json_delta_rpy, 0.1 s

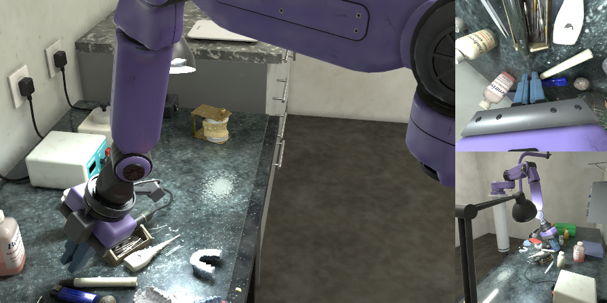R 588 152 38, 40 28 -87, -89 -8 -44, 6. Camera 7 426 583, 59 -62 -51, -72 -69 0

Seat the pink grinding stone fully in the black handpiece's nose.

{"arm": {"position": {"x": -1.0, "y": -2.2, "z": 1.7}, "rotation": {"roll": 3.2, "pitch": 0.3, "yaw": 1.5}, "grip": 0.00}}
